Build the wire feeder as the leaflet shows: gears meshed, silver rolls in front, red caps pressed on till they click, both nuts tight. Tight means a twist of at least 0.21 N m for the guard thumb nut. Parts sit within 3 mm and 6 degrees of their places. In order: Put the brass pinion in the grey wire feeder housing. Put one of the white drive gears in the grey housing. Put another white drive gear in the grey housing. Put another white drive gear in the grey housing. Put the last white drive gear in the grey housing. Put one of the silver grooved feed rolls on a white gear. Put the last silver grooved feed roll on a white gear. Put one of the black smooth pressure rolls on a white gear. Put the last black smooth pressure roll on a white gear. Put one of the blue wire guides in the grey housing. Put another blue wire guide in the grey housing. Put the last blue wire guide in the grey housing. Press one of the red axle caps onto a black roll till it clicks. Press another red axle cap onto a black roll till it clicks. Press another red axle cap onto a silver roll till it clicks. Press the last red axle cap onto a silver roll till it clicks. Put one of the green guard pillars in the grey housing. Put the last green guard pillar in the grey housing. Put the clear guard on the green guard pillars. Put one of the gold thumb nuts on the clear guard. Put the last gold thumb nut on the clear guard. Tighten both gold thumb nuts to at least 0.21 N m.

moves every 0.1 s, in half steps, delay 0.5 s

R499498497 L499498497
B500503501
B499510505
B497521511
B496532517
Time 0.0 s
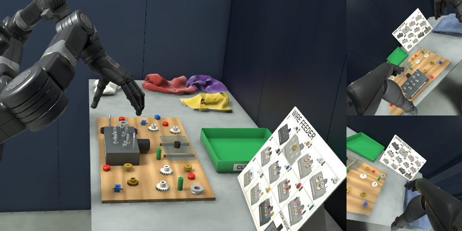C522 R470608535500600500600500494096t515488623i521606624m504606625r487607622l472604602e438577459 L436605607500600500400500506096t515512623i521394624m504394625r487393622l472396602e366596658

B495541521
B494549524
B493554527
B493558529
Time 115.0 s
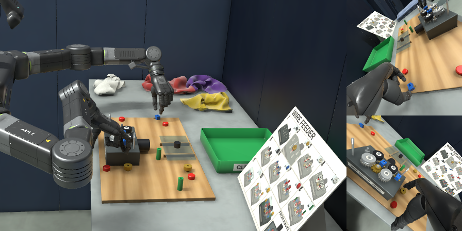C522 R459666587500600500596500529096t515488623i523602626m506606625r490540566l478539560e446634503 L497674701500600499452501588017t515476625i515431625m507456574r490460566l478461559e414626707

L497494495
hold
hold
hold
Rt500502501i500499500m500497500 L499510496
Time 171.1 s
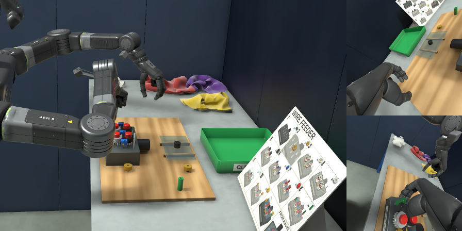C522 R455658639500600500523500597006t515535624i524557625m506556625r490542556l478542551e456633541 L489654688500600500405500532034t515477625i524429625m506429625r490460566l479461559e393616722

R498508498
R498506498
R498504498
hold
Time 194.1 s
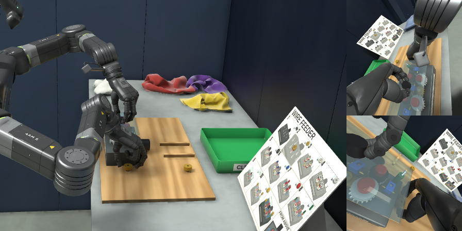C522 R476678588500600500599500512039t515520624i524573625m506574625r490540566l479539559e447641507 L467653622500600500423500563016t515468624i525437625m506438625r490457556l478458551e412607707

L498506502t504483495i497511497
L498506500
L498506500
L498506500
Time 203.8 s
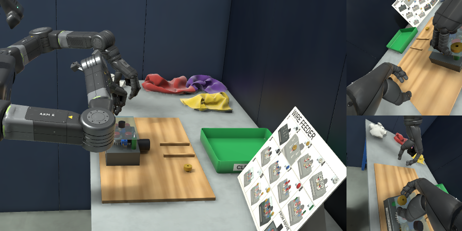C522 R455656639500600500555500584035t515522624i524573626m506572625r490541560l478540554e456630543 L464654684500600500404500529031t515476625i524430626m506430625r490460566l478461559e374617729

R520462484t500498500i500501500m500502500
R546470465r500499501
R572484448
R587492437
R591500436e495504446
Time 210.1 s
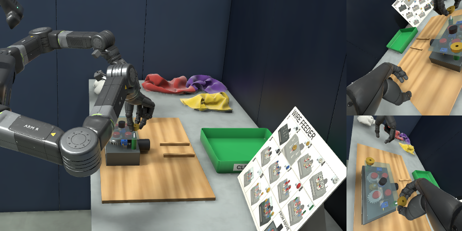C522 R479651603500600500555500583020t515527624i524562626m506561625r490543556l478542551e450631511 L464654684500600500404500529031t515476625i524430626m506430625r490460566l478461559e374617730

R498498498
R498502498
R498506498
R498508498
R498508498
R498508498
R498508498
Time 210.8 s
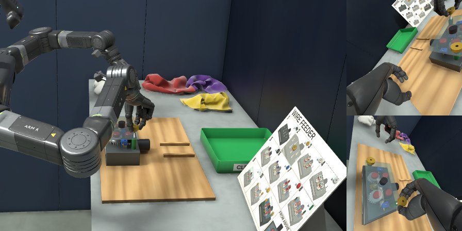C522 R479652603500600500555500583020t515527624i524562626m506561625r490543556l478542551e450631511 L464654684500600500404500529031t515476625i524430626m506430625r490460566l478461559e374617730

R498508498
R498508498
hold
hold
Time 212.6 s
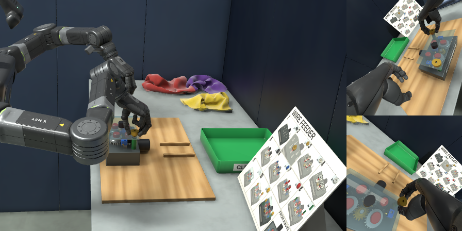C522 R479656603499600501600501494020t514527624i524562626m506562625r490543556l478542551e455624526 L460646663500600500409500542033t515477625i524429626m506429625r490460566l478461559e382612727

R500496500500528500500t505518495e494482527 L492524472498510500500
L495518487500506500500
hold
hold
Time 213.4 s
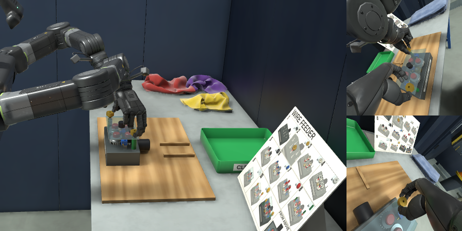C522 R479656603501600500559499419020t514527624i524562626m506562626r490543556l478542551e452602546 L455650639500600501418500557033t515477625i524429626m506429625r490460566l478461559e395609720

hold
Rt506518495m500492496
hold
R498498498
hold
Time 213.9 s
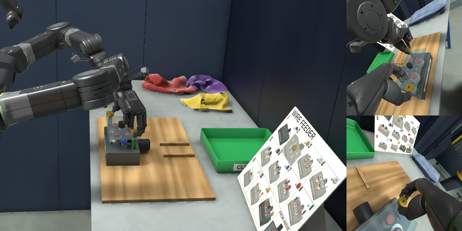C522 R479656603501600500559499419020t514527624i524562626m506562626r490543556l478542551e452602546 L455650639500600500418500557033t515477625i524429626m506429625r490460566l478461559e394609720

hold
hold
Rt503517495m500493497 L498500498
R500498500t502508498i499495499m500497499 L498510498
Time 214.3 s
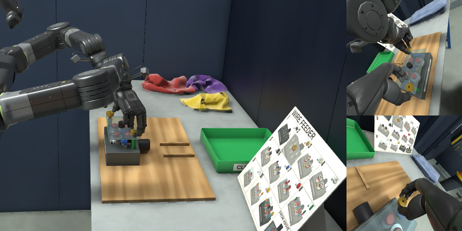C522 R479656603501600499559499419020t515527624i524562626m506561625r490543556l478542551e452602546 L455650639500600500418500557033t515477625i524429626m506429625r490460566l478461559e394609720

R502498502502500500500t500499500i500501500m499500500e497490505 L500522498
R500498502502498500500m500501500e495484503 L500528500
R498498500502490500500t501499500i500502500m500502500e492474498 L500526500
R496500499502454500500t501498500i500502500m501502500e486460468 L498516500
R497496497500416500500t500497500i500503500m500503500
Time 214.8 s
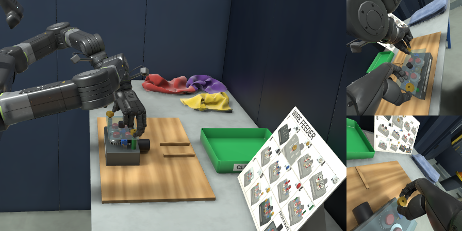C522 R479656603501600499559499419020t516527624i524562626m507561625r490543556l478542551e452602546 L455650639500600500418500557033t515477625i524429626m506429625r490460566l478461559e394609720

R495498495500392500500t500495500i500508500m500508499r500498503l500500502e490482412 L497500497
R497498497500386500500t499498500i499506500r500498506l501498505e495510401
R498498498502388500500m500504500r500499505l501496505 L500498498500498500500
R500500498502388500500r500500503l501498505 L498498498500494500500
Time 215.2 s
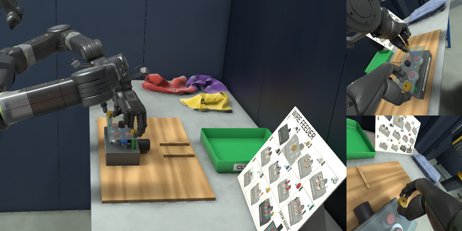C522 R479656603500600500563500422024t516525624i524564626m506564626r490543556l478542551e451596544 L455656640500600500418500557033t515477625i524429626m506429625r490460566l478461559e394612721

R500496498502390500500r500500502l500500503 L498498498500474500500
R498498498500392500500r500500502l500500503e483538417 L497498497500452500500
R498496498502398498500r500500502 L498498498500430500500
R498498498502406500500r500500502 L498496500500418500500
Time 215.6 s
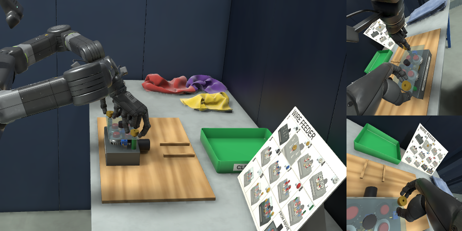C522 R479656603500600500599500486035t515521624i524571626m506572625r490541560l478541554e450596525 L455656640500600500418500557033t515477625i524429626m506429625r490460566l478461559e394612721

R500498498502410500500r500500502 L498498498500412500500
R502498498502410500500r500500502 L500498498500410500500
R500498500502410500500e516572510 L500498498502408500500
R498498500500402500500e527590536 L498498500502402500500e567462418
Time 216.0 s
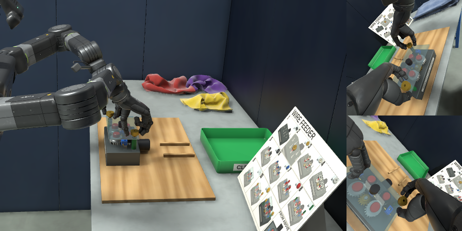C522 R479656603500600499581501559035t515522624i523571626m506571625r490541563l478539559e447604509 L455656640500600500407500536033t515477625i524429626m506429625r490460566l478461559e397610719

R498500500500392500500t500503500i500496500m500498500 L497498497502394500500t500497500i500503500m500502500e555430403
R498500500500386500500t500505500i500493500m500495500 L496498499502388500500t500494500i500506500m500505500e536396389
R498496500502392500500t500505500m500495500 L498496500502392500500t500494500i500506500e518392389
R496498501502424500500t500505500i500493500m500495500 L498496502502424500500t500494500i500506500m500505500e505424419
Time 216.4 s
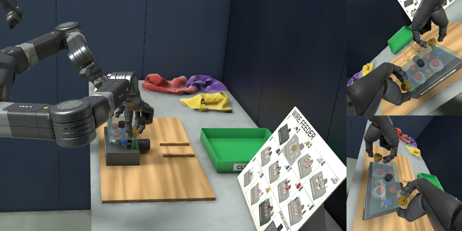C522 R479656603500600500530500595035t515522624i523571626m506571625r490541565l478539559e448614506 L455656639500600499403500476033t515477625i524429626m506429625r490460566l478461559e409605708

R498498500500468498500t500505500i500499499m500495500 L500494502500466500500t500500499i500506500m500505500e496460460
R498498500498492498500m500500499 L498496502m501500500
R498498500498502500500t500504499i500495499m500498499 L498498500500504500500t502491498i499503499m500502499e493486492
R498498500498536500500t500510497i499490498m500495498r500500498l501501498 L498498500500538500500t502483496i499505498m500505498r500500497l501499498e483488515
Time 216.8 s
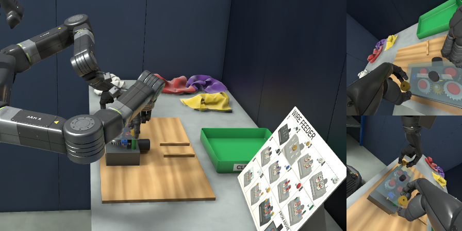C522 R479656603500600500457500590027t515525624i524567626m506568625r490541566l478539559e454624521 L455656639500600500445500416026t515473625i524433626m506432625r490460566l478461559e418587688

R498498500498574500500t501512496i499489498m500493498r500500497 L498498500500578500500
R498498498500596500500t501514496m500493498l501501497 L496496501500602500500t501484496i499506498m500506498r500500497l501499497
R500498500500602500500t503514496i498490497m499491497r500500497 L498498502500610500500t501483495i498507497m500506497r500500497
R500498500500602500500t504516495i498489496r500500497l500500498 L500498502500608500500t500482495i498509497m500507497l500500498
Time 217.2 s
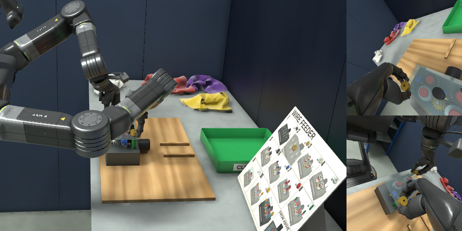C522 R479656603500600501437500577023t515528625i524566625m506566625r490541566l478539559e454624524 L455656640500600500467500406023t514474624i524437626m506434626r490460566l478461559e417581683

R500498500500598498500t504517495m499490496l500500498 L500496502500606500500t500481494m500508497r500500497l500500498
R500498498500596498500m500491497r500500497l500500498 L500496502500604498500m500507497l500500498
R498498498500596498500i497489497l500501498e493458494 L500496502498604498500t499481494r500499497l500499498e439552573
R498498498502592498500 L500496502498600498500
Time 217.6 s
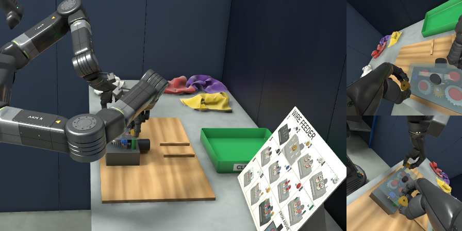C522 R479656603500600500482500598020t514529624i525563626m507566625r490541563l479540557e451622511 L455656639500600500423500436020t516471624i524437626m506435625r490460563l479460557e409583696

R498498498500584500500r500501497l500501498 L502496502498592498500r500499497l500499498
R500498498500580500500 L502496500498586498500
R500498498500578500500e514472548 L502496500498584500500
R498498498500578500500 L502496500498584500500t498481494r500499499l500499499e514560513
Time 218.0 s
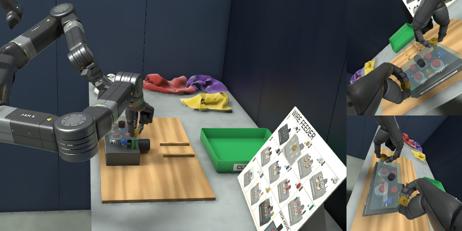C522 R479656603500600500548501588019t515529624i525563626m506564625r490541560l479540554e448615506 L455656639499600501400499504020t516471624i524437625m506435625r490460560l479460554e397593713

R498498498498584500500i498488496r499501499l500501499 L502496498498590498500e532584503
R498498498498592502500 L502496500498598498500
R498498498500598500500e511472590 L502496500498606500500
R498500498500600500500e498444596 L502496498500610500500
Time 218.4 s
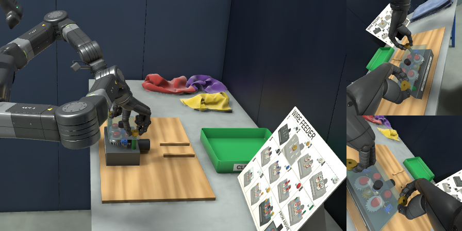C522 R479656603500600501589500546019t516529624i524563626m506564625r490541557l478541552e450610513 L454656639499600501422499563020t516471624i524437626m506435625r490459557l478459552e392601719

R498498498498600500500e487428598 L503496497500610500500
R499498496498602502500e482440596 L503496497498610500500
R499498496500580500500e487468573 L501496496498588500500t497482494r500499500
R497496497500542500500t500518494m500493497r500501500 L501496496500548500500e536512465
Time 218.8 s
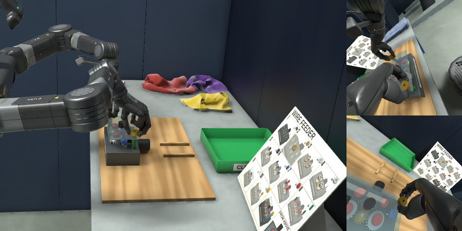C522 R479656603500600500599500487019t516529624i524563626m506564625r490542556l478542551e453605529 L454656640500600501476499597020t516470624i524436626m506435625r490458556l478458551e400614718

hold
R497498497500502500500
hold
hold
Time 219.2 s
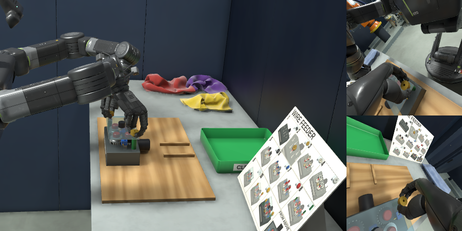C522 R479656603500600500567500426019t516529624i524563626m506564625r489542556l478542551e450593546 L455656640500600500549500587020t516470624i524436626m506435625r490458556l478458551e413616707

L498498498
hold
L498498498500500500500
hold
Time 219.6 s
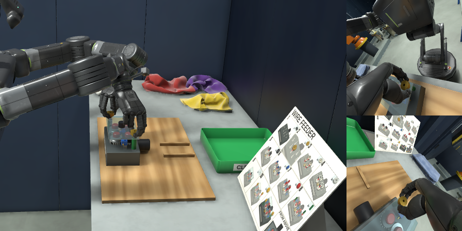C522 R479656603500600500558500419019t515529624i524562626m506564625r490543556l478542551e449593548 L455656640500600500559500581019t515470624i524437626m506435625r490457556l478458551e415617706

hold
hold
hold
Lt500483495i498510497
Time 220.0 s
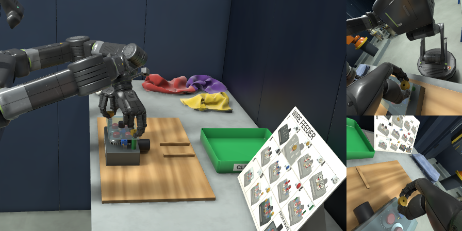C522 R479656603500600500558500419020t515529624i524562626m506564625r490543556l478542551e449593548 L455656640500600500559500581019t514470624i524437626m506434625r490457556l478458551e415617706

Ri498490497m500494497 Lt500484495
Rt501509498i499495499m500497499 Lt500492498i499505499m500504499
Rt500499500i500501500m500500501 L501496494t500500499i500499500m500499500
R499498496502496500500m500501500 Lt500501500
Rt500498500i500501500m500501500 L501498496500498500500t499501500i500498500m500498500
R498500498500472500500t500498500i500502500m500502500 L501498496500472498500t499501500i500498500m500498500
R498500500500436500500t500498500i500504500m500504500 L500498498500432498500t500502500i500497500m500496500
R498498500500410500500t499495500i499508500m500506500r500500503l500500502e497490428 L498498500500402500500t501505500i499493499m500496500r500502504l500500502e434492562
R497496497500402500500i499506500r500499504l501498505 L496496499498394500500i499495499m500498500r500501504l501502504
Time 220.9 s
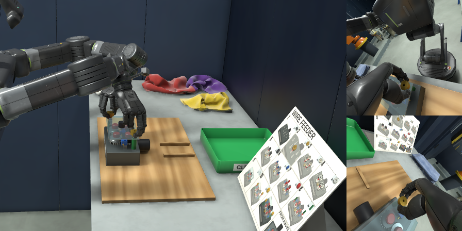C522 R479656603500600500558500419022t516527624i525564626m507565626r490543556l478542551e449593547 L455656640500600500559500581022t514472624i524436626m507433625r490457556l478458551e415617706

R497496497500400498500t499498500r501496505l501497506 L497496497498392500500r500503504l501503506
R498498498502402500500r500498505l500499503e491514406 L498496498500394500500r500501505l500502503e439470538
R500498498502408500500t500501500r500500504l500500502 L498498498500402500500i500501500r500501505l500500502e450452524
R500498498502414500500r500501503l500500502 L498496498500408498500l500500502
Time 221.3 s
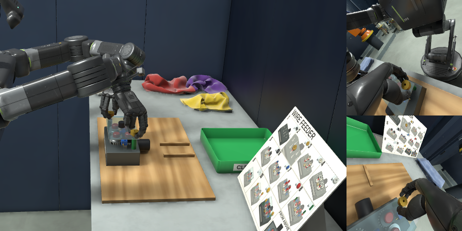C522 R479656603500600500579500439028t516524624i525567626m507568626r490543556l478542551e449592539 L455656640500600501532499595028t514474624i524432626m507430625r490457556l478458551e408617713

R498498498502418500500r500500502 L497498497498412498500
R498498498502420500500r500500502e489530438 L498498498498412500500r500500501
R498498498502418500500r500500502l501500501 L498498498500410500500r500500501l501500501e514458481
R500496498502416500500r500500501 L498496498500410500500
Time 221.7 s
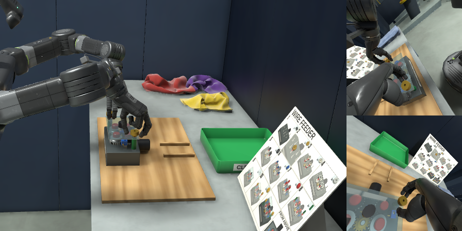C522 R479656603500600499600500504035t515521625i524572626m507571626r490540562l478540556e448594522 L455656640499600501459499591034t514478624i523428625m507429625r490460562l478460556e395610720

R500498498502414500500l501499501 L498498498500406500500e545454454
R500498500502412498500e507554485 L500498498500404500500l500500501
R498498500502412498500e520584504 L500498498502404500500
R498500498500410500500 L498498500502402500500
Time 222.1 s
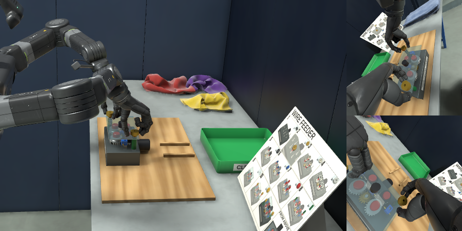C522 R479656603500600499581501558035t515522624i524572626m507571626r490541565l478540558e446600509 L455656640500600500414500550034t514478624i523429625m507429625r490460565l478460558e394603719

R500498498500404500500 L498498500502396500500e566466412
R500496500500400500500t500504500i500494500m500496500 L498498500502394500500t501497500i500502500m500503500
R498498502500400500500t500505500i500493500m500494500 L496498499502392502500t501495500i500504500m500505500e549464404
R496498501500408500500t500505500i500493500 L496498499502400502500e527444403
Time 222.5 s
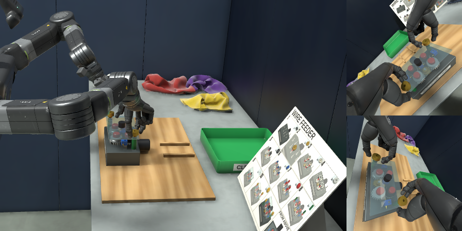C522 R479656603500600500534500594035t515522624i524572626m507571626r490541566l479539559e447611506 L455656639500600499401500487034t514478624i523429625m507429625r490460566l479460559e404594708

R496498501500442498500t500505500i500497499m500494500 L496496499502436500500t500496500i500504500m500505500
R498498500500476498500t500505500m500497500 L496498499500474500500t500501500i500504500m500505500e502480472
R498498500500494500500t500501499i500497499m500499499 Lm499500500
R498498500500508500500t500508498i499493499m500495498r500500499l500500499 L498498500500508502500i500504501
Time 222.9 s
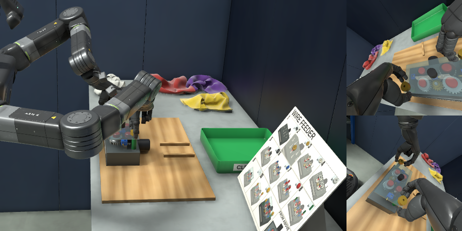C522 R479656602500600500467500595030t515524625i524569626m507569626r490541566l479539560e453620517 L455656639501600500434500425031t515477624i523430625m507430625r490460566l479460560e416588691

R498500500498542500500t501515495i499490497m499492496r500500497l500500497 L498500500500546502500i500504500m500499499
R500498498498578500500i499491498 L498498500500584500500t500499500i500500499m500501500
R498498498500598500500t501513496i499493498r500500497l501500497 L496496499500606500500t501491499i500502499m500504499r500500499l500500499
R498498498500602498500t502514496i498492498r500500497l501501497e472472429 L496496499500608500500t501484496i499505498m500508498r500500497l500500497
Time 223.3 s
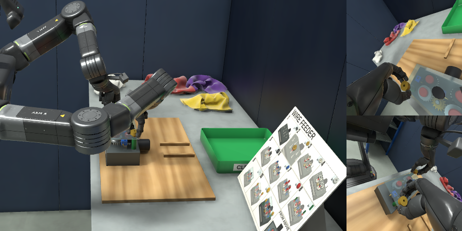C522 R479656603500600501437500578023t515528625i524565625m507566626r490541566l479539560e454621524 L455656640501600500467500406024t515474624i523435625m507435626r490460566l479460560e417581683

R500498500500598498500t502515496i498490497m500491497 L498498500500604498500t501482495i499508498m500509497
R500498500502596500500t503516495r500500497l500500498 L498498500498602498500i499509497r500500497l501500497
R500498498502594500500r500500497l500500498 L500498500498600500500t500483495i499510497m500509497r500500497l501499498
R498498498500592500500t502517495l500500498 L500498500500598500500r500500497l501499498e442546569
